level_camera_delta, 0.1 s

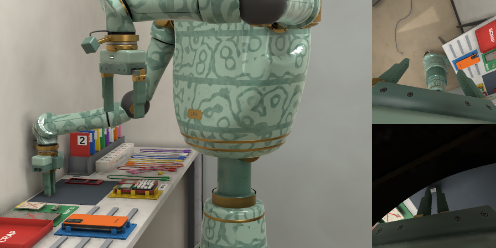R -443 484 1651, 0 100 0, 36 0 93, 13. L -130 143 1082, 0 100 0, -61 0 79, 110. Base. Camera 503, 0 16 99, 100 0 0

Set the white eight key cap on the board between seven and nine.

R500490500500500500496 L500500500 B500500500
